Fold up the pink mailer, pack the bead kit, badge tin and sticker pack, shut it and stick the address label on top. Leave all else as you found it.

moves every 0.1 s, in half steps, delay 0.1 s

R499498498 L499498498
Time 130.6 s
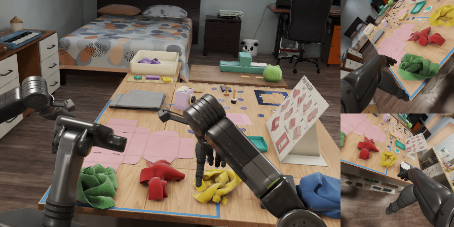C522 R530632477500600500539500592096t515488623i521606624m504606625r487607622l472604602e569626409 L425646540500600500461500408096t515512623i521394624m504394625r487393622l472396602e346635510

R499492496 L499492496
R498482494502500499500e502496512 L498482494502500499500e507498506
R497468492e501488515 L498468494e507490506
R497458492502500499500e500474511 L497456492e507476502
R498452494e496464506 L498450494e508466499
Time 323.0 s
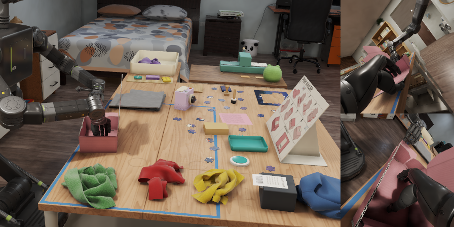C522 R431695651506600502496499600091t514493624i521599625m506599625r487600622l473598605e364644592 L412689717507569428493572569024t515481624i521442626m504441625r487443622l472438609e354656817

Li500506500m500505500r500505500l500504500
Lm500505500r500503500l500504500
Lt500492499i500503498m500501499r500504500l500507500
Lt501479496i499509496m500503498l500507500
Lt503466489i498514492m500506496
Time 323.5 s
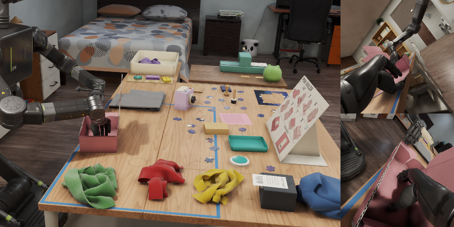C522 R431695651506600502496499600091t514493624i521599625m506599625r487600622l473598605e364644592 L412689717507569428493572569014t515478624i521450625m504447625r487450622l472445609e355656817

Lt504462483i498517490m501509495
Lt504470486i499517490
Lt504469485i500522489m501508496r501506497l500502500
Lm500509497r502507497
Lt504468485i497523488
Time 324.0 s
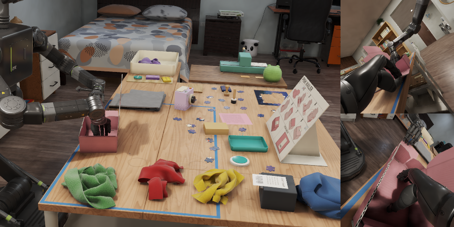C522 R431695651506600502496499600091t514493624i521599625m506599625r487600622l473598605e364644592 L412688716507569428493572569000t515466622i520453624m506452623r487452621l472450609e355656817

Lt504466484
Lr500503498
hold
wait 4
L500502500
hold
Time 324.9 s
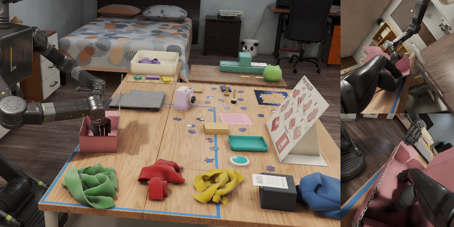C522 R431695651506600502496499600091t514493624i521599625m506599625r487600622l473598605e364644592 L412688716507569428493572569000t516466623i521454624m505453624r487453621l472451609e354656817

hold
hold
L501490486517500503500t505466483i497523487m500508495r501503499
L503482473533500504500
L502478467541500503500
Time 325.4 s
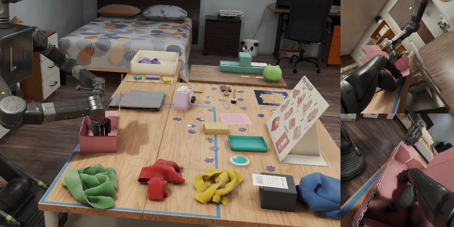C522 R431695651506600502496499600091t514493624i521599625m506599624r487600622l473598605e364644592 L412688715506574433493567574000t516466623i521454624m507453623r488453621l472451609e356654817

L502482463541500503500
L501484461541500503500
L503490459541500503500
L503496457540500505500
L503500457540500505500m498508495
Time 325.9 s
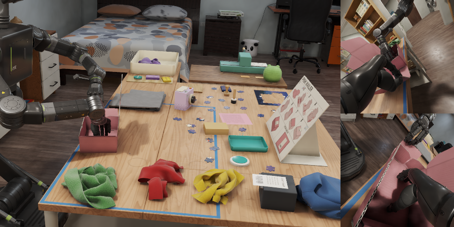C522 R431695651506600502496498600091t514492624i521599625m506599625r487600622l473598605e364644592 L413684708504593464491536593000t516466623i521455624m507454623r488454621l472451609e374639817

L504506455541500505500
L504512457541500503500
L505516459541498503500t505467484m501506497r501504498
L505520460541498503500
L506524462541498505500l501502499e560490412
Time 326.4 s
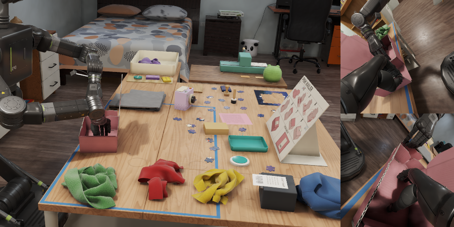C522 R431695651506600502496498600091t514493624i521599625m506599625r487600622l473598605e364644592 L414684699500600499491501600000t515465622i521454624m503453623r488452621l472450609e392637801

L504520465539498503500
L504484465525498502500
L505442460508500501500
L505420450
L506430440
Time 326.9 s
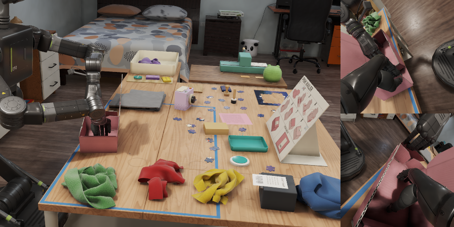C522 R431695650506600502496499600091t514493624i521599625m506599625r487600622l473598605e364644592 L414678691498598521491479597000t516465622i521453624m503453624r488452622l472451609e404633782

L506446432t505468484i497524486m502508495
L505462438
L502482487492498499500
L498500545484498499500l500500501
L495512576479500498500
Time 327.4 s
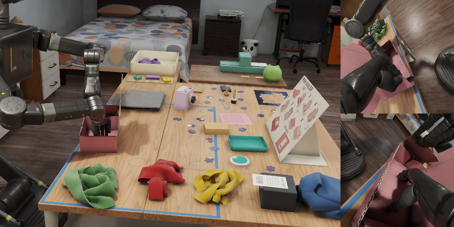C522 R431695650506600502496499600091t514493624i521599625m506599625r487600622l473598605e364644592 L415668682498598519490481598000t516465622i521453624m502453624r488452622l472452609e409627771

L495516576477500498500e456518605
L495518566477500498500
L496518558480498500500
L498512535488498500500
Lt504469485m503509495l501501499
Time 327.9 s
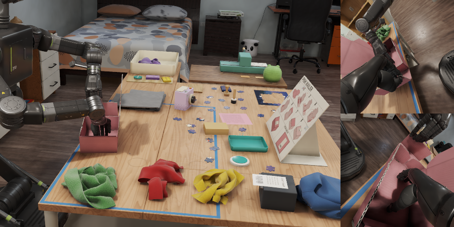C522 R431695650506600502496499600091t514493624i521599625m506599625r487600622l473598605e364644592 L414672698500600501490499600000t516465622i521454624m502453624r488452622l472451610e398632795

hold
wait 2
L500500500500500500500t503475490i498518490m502507495r500503499
Lt501491498i499506498m501502499r500501500
Lt500501500i500499500m500499500r500499500
Lm500498500r500498500l500498500
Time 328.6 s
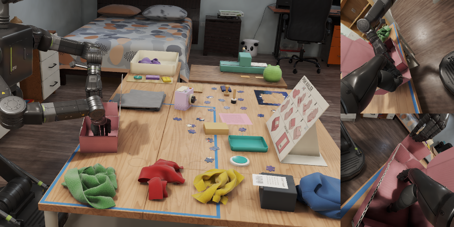C522 R431695650506600502496499600091t514493624i521599625m506599625r487600622l473598605e364644592 L414672698500600500490500600000t515467623i520454624m503453624r488453622l473452609e396633798

Lt500501499i500498501m499498500r500497500l500497500
Lt500500499i500496501m499497500r500497500l500496500
Lt500503499i500496499m499493500r500495500l499493500
Lt500510500i501477499m499485501r499484500l498484501
Lt500516501i501473499m500481501r499482501l499483501
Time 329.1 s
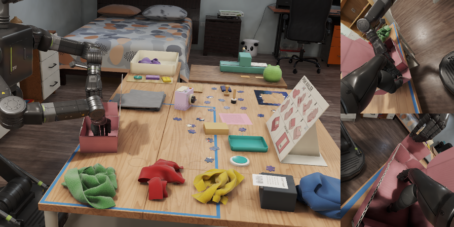C522 R431695650506600502496498600091t514493624i521599625m506599625r487600622l473598605e364644592 L414673699500600500490500600006t515471622i520453624m502448623r488448621l473447608e396633798

Lt500512502i500478501m500486501r499481501l500482500
Lt500505502m502489501r500490500l500489500
Lt500498501m502494501r501495499l500493500
Lt500495500i500500501
Lm501499500
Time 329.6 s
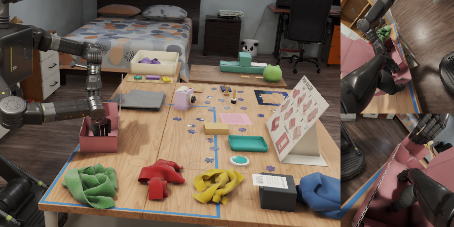C522 R431695650506600502496499600091t514493624i521599625m506599625r487600622l473598605e364644592 L414672699500600500490500600040t515483625i521427625m503428625r487428622l472425609e396633798

L500494500
L503466504496500501500
L505438505490500500500
L508442513481500497500
L511462516475500498500
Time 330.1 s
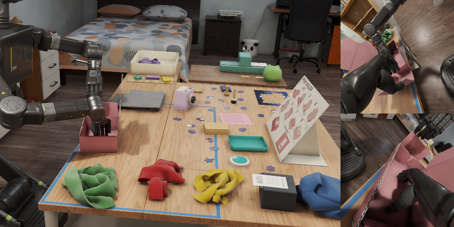C522 R431695650506600502496499600091t514493624i521599625m506599625r487600622l473598605e364644592 L414664699501600495490505599037t515480624i521427626m504427625r488427621l472425609e396630799

L512484522469500497500
L514492524463500496500
L515500526461500497500
L517502525461500499500
L516504524463500498500
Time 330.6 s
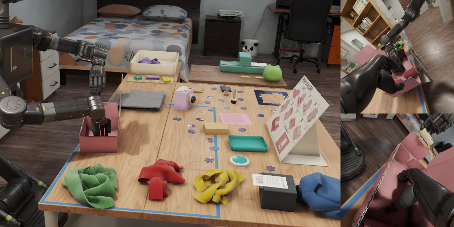C522 R431695650506600502496498600091t514493624i521599625m506599625r487600622l473598605e364644592 L418661704503594465491535593037t515480624i521427626m504427625r488427621l472425609e384633811

L516506524463500496500
L516506524461500497500
L517506525461500497500
L516512522463500496500
L515520518467500496500
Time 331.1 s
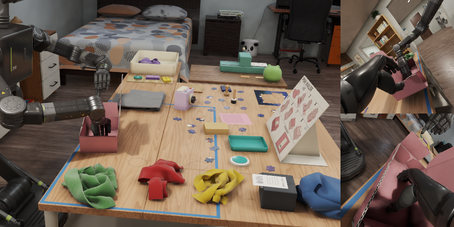C522 R431695650506600502496498600091t514493624i521599625m506599625r487600622l473598605e364644592 L422661710506576435492565576037t515480624i521427626m504427625r488427621l472425609e371642817

L513532514471500497500e466558482
L510538512477500498500
L505528507487500498500
hold
hold
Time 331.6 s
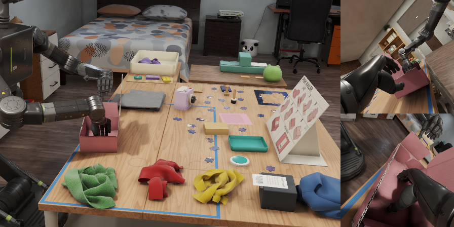C522 R431695650506600502496498600091t514493624i521599625m506599625r487600622l473598605e364644592 L424668713508561421494579561037t515480624i521427626m504427625r488427621l472425609e363655813

L502500498500500502500
hold
R497518496t502508501i500496501m498498501r500495500l499497501
R497508492t502522502i500489501m498494501
R498500488t503538500i499481502m498489501
R500498486t504549496i499475501m499486500
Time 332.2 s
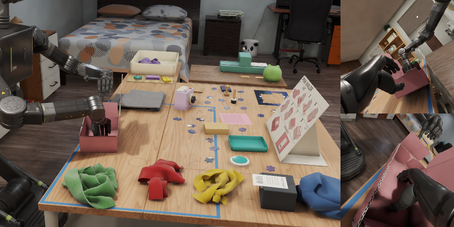C522 R431695650506600502496499600088t513495624i521597626m505599625r487596622l473594607e364644592 L424668712508561421493579561037t515480624i521427626m504427625r488427621l472425609e363656813

R500502486t503538494i499481499m500490499
R498508486t501513497i500491499
R498512488t498471502i501507498m500499500r500491500l500496501
R498516490t498463504i502517499m500506501r500497500l500501500
R497518494t499466502i502522498m500510501r500502500l499505498
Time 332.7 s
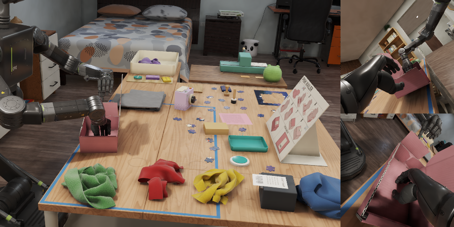C522 R431695648506600501496499600033t516533623i520578626m504584625r487593622l473591609e363643591 L424668713508561421493579561037t515480624i521427626m504427625r488427621l472425609e363656813

R497518494t500472500i501515499l499507498
R501500496502500500500t500471499i500503500l499505498
Rt500471497i499497501r500501500 L501498496
Rt500486498i499496501
Rt500503501
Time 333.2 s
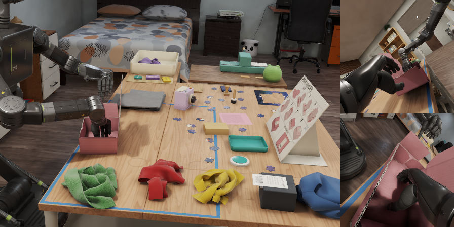C522 R432695647506600501496499600086t515494624i522596625m504594626r487595622l472595607e363643591 L424668712507561421493579561037t515480624i521427626m504427625r488427621l472425609e363656813

Rt500509502
R496498501498500500500t500509501 L496498503
R496498501496502501500 L494498501500500498500
R496500499 L492498501
R495504495
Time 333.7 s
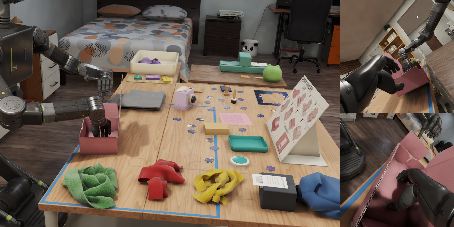C522 R431695647506600501497500600080t515499624i521594625m504594625r487595622l472596607e363643591 L424667713508561421494579561037t515480624i521427626m504427625r488427621l472425609e362655814

R497508494
R497516494498500502500
R497518496m501498500
Ri500499500
Rm501497500
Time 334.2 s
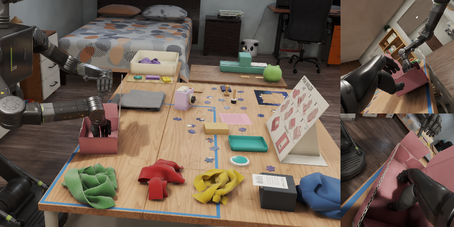C522 R431695647506600501497499600081t515499624i521595625m504596625r487595622l472596607e363643591 L423667713508561421494579561037t515480624i521427626m504427625r488427621l472425609e362655814

hold
Rt500501501
hold
Ri500498501
Rm500498501
R497520494 L499498496
Ri500498500m500498501
L502498498
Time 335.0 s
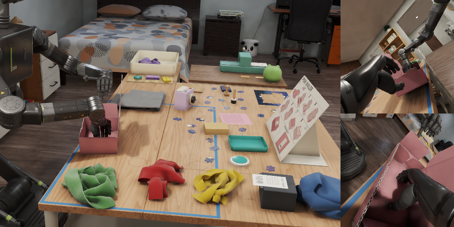C522 R431695647506600501497499600079t515500625i521594626m504594625r487595622l472596607e363643591 L423667713508561421494579561037t515480624i521427626m504427625r488427621l472425609e362655814

hold
L502502498
R497520494t500501500m500499501 L500526490498500500500
L500552480494500499500
L501558469492500499500
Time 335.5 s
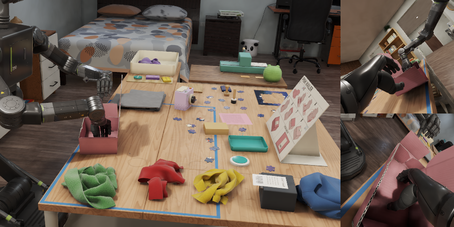C522 R431695647506600501497499600079t515499625i521594625m504593625r487595622l472596607e363643591 L423671712508560421494580560037t515480624i521427626m504427625r488427621l472425609e362657813

L504546463492500499500
Rm500500501 L504528455494500499500e510528464
L505510448
Rt500502500 L506496444
L506488442504500501500
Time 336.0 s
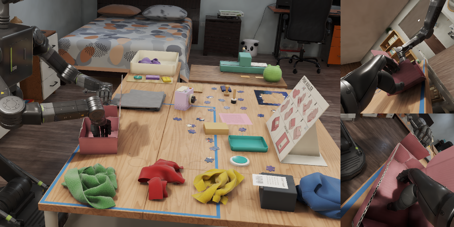C522 R431695647506600501497499600080t515499625i521594625m504593625r487595622l472596607e363643591 L424679701508556417495583555037t515480624i521428626m504427625r488427621l472425609e363666803

Rm499500501 L505488446511500502500
Rt500502500 L505490448518500501500
L504498453527500501500
L503506451533500502500
Rm500501501 L504512455537500504500t499508502e579426498
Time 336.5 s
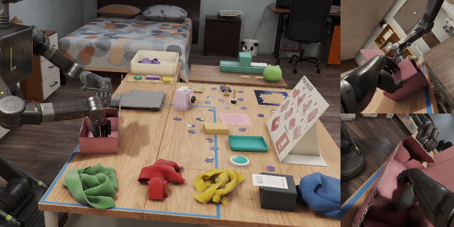C522 R431695647506600501497499600080t515499624i521594625m504593625r487595622l472596607e363644591 L425677688507568427494574567033t515475623i521427626m504427625r488427621l472425609e373662799

L505502459537500504500t500504501
Ri501498501 L504500463539500503500
L504502465539498503500
L502500477527498503500
Ri501497500 L502500489t500499500
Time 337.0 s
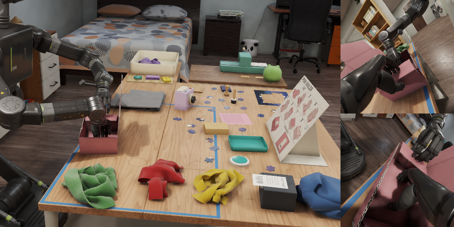C522 R431695647506600501497499600080t515500624i521595626m504594625r487595622l472596607e363643591 L426679679505588453492547588039t515482625i521427626m504427625r488427621l472425609e394641795

Rm499500501 Lm500500501
L500500500t500498500
Ri500497500 Lt500498500
L499508496510500500500t500497499
L501518494523500502500
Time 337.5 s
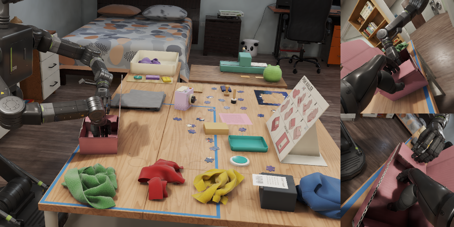C522 R431695647506600501497499600079t515499624i521594625m504594625r487595622l472596607e363643591 L426679679505590456491545589039t515481625i521427626m504427626r488427621l472425609e397638793

L501522492531500503500e533462466
Rm499501501 L501524492533500502500t500499500e532464462
Rt501502501 L501520492531500503500e528470461
Ri500498501 L501518494529500503500t500500501
L501510496521500502500m501500499
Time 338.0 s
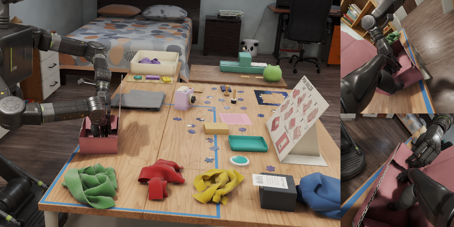C522 R431695647506600501497499600079t515500624i521593625m504594625r487595622l472596607e363643591 L426685678502598481491520598037t515479624i521427626m504427626r488427621l472425609e404630785

hold
Lt500500499
Lt500499499m500501500
hold
Ri499499500 L500502500t500494499i500503499r500502500l500502500
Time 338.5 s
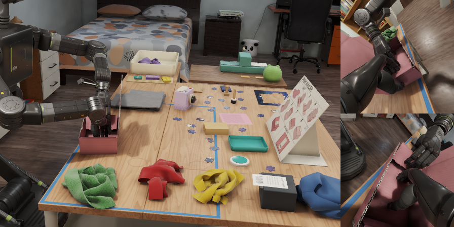C522 R431695647506600501497499600079t515500625i521593626m504594625r487595622l472596607e363643591 L426686678501599487490513599038t515480624i521427626m505427625r488427621l472425609e406628782

L505508503504500499500t500492499i500505499r500505500l500505500
L509514505510500500500l500505500
L511516506513500502500m500502499l500504500
Rt501500500 L513516506513500502500i500505500r500503500
L513518506512500500500t500496500i500504500r500501500l500502500
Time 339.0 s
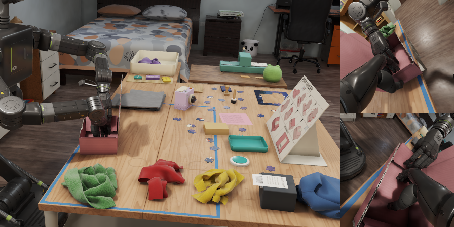C522 R431695647506600501497499600079t515500625i521594626m504594625r487595622l472596607e363643591 L428688679501600493490507599029t515473623i521430625m505428625r488431621l472430609e406628780

L512516508512500500500
Rm499500500 L507512507t500497500m499502501r500501500l500502500
Rt501500499 Lt500497499i500505499r500501500l500502500
Lm500502500
Ri500499500 Lt500495499i499507499m500503500l500502500
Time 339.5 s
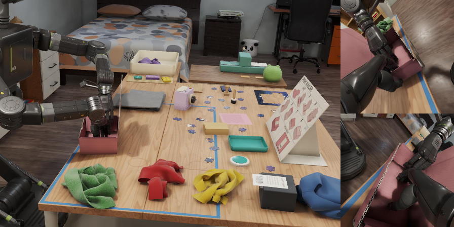C522 R431695647506600501497499600079t515500624i521594626m503595625r487595622l472596607e363643591 L429690680501600499491501600024t516469623i521431625m504430625r488432622l472433609e407627777

Rt501499500 Lt500495499i499507499m500503499
Rm500499501 Lt500494499i499507499r500502500
Ri500499500 Lt501492498i500508498m500504499l500502500
Lt501491498i500509498
Rt501499501 Lt501490497i500510498m500505499r500503499
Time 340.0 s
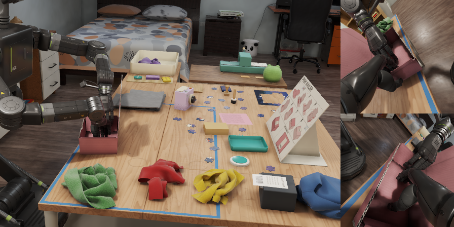C522 R431695647506600501497499600079t515500624i521594625m504594625r487595622l472596607e363643591 L429691680501600499491501600021t516468623i521432625m504431625r488432622l472435609e407627777

L501504506t501490497i499510498
L501504508t501488497i499511498m500505499r500503499
L502502510t501488496i499512497m500505499l500501500
Rm500499501 L502502510t501488496i499513496m501506498
Rt502499500 Lt501488496i499515496m501508498r500504499l500502500
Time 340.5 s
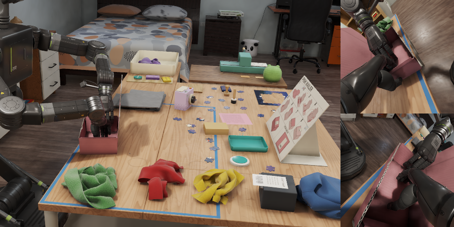C522 R431695647506600501497500600079t515500625i521594625m504594625r487595622l472596607e363643591 L429691681501600499491501600016t516464622i521433626m504432625r487433621l472436610e407627778

Lt501488496
L501500508t501487496i499515496l500503499
L502500510t502486495i499516495m500508497r501504499
L502502512t502485495i499517495m500509497
Ri500501500 L502502514t502485494i500518494l501502500
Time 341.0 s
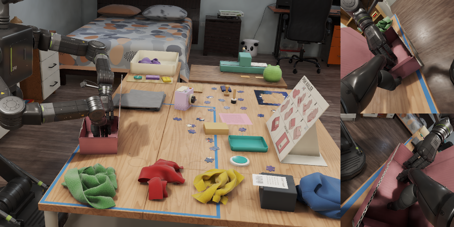C522 R431695647506600501497500600079t515500625i521594625m504594625r487595622l472596607e363643591 L429691681501600500491501600012t516461622i521434626m504434625r488434621l472437609e407628778

Rt501498499 L500502514t502485494i500518494m500510496r500505499
L501502516t502485494i499519493m500510496l501503500
Li498520493m500511496
Ri500499500 Lt502485494i498520493r500506498l500504499
Rm500496501 L501500504t502484493i499521492m501511495
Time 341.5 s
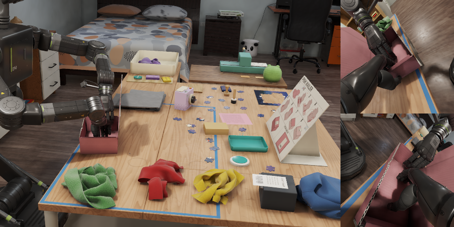C522 R431695647506600501497499600082t515499624i521595625m504597625r487595622l472596607e363643591 L429692683501600499491501600008t516459621i521436626m504435625r487436621l472437610e406628780

L502500498t502482492l501504499
Rm500495500 L502500498
Rt501500501m500494501 L502500500500498500500t503479491i499521492m500510496
Ri500498501 L502500500t503478490m500510496
Rm500494501 L502500500500498500500t503476489i500521492
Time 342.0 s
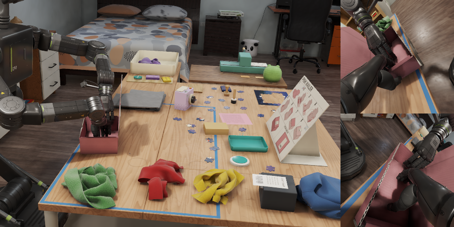C522 R431695647506600501497499600082t515498624i521594625m504596625r487595622l472596607e363643592 L429692682500600500491500600007t515460622i520438625m504437625r487437621l472439609e407628779

R495518495
R495486495i500499500m500493500 Lt504474487i500522491m500510495r501504499
R497442494t501501500
R500404498500502500500t500501500m500498500 Lt503472486m500510496
R496396501500504500500i500501500m500503500e505456481
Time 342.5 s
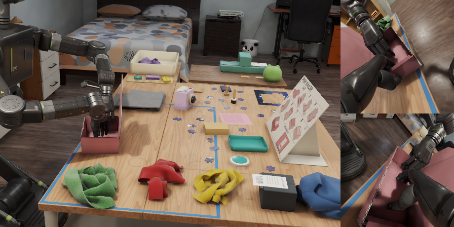C522 R431688646505600500497500600077t516499625i521593626m504590625r487595622l472596607e363642590 L430692682500600500490500600006t516460622i522438625m504438624r488438621l473440609e407628779

R492414501502510500500t499500500m500504500e498462480 Li498523490m501510496r500504499l500502500
R492430503504516499500
R490450502506522499500m500502500
R488466502506528501500
R488480500508534501500
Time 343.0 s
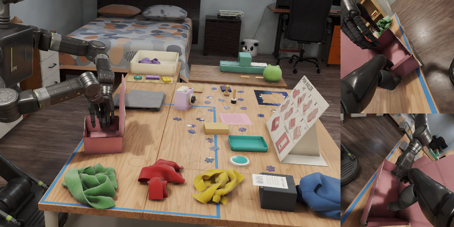C522 R429669647506600503511497599079t515499625i521594626m504594625r487595622l472596607e362634585 L430691682500600500490500600005t515459622i516439625m504439624r488440621l473441609e407628779

R486486500510538500500
R484492501510538498500
R484492503508538499500 Lt504473486i504523490r500503499l499500500
R486492502508538501500
R486490502510538500500
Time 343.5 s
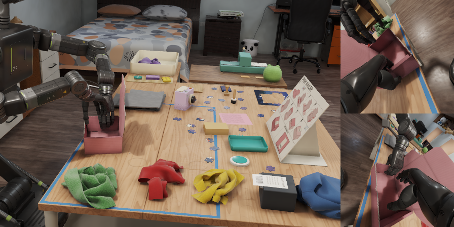C522 R426666647508599508544489589079t515499625i521594626m504594626r487595622l472596607e352634578 L430691682500600500490500600005t515459622i517439625m504439624r488440620l472441609e407628779

R484492503510538498500
R484492503510538498500
R484492503508538501500
R484492503508538501500
R484492503510538498500
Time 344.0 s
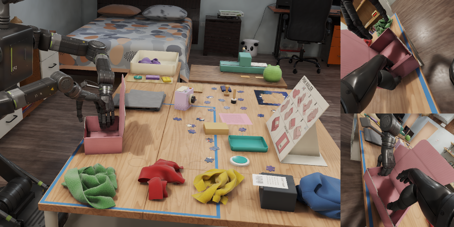C522 R423664647512598513572483568079t515499625i521594626m504594626r487595622l472596607e344633574 L430691682500600500490500600005t515459622i518439625m504439624r487440620l472441609e407628779

R484492503510536498500 Lt503474487l501500500
R489492504506526499500
R494496503502512502500
hold
R500498500500500500500
